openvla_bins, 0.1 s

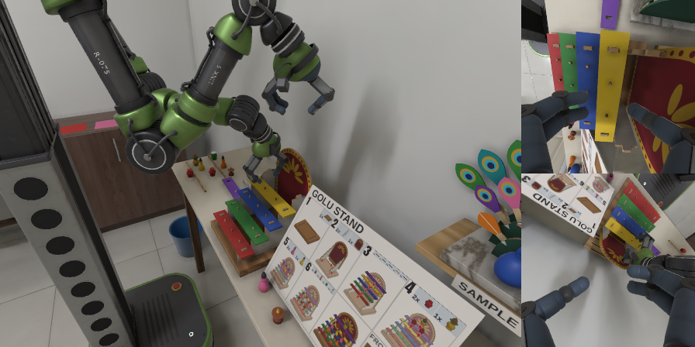R 82 -137 612, 12 64 76, -94 -17 29, 46, tips 0 -32 129, 12 31 130, -12 31 130. L 19 17 870, 1 86 50, 88 -25 40, 48, tips 0 33 130, 12 -32 131, -12 -32 131. Base. Camera 666, -1 -86 -51

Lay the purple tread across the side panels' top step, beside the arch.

128 128 128 128 128 128 95 128 128 128 128 128 128 128 128 128 117 120 140 128 130 128 97 128 128 128 128 128 128 128 128 128 128 128 128
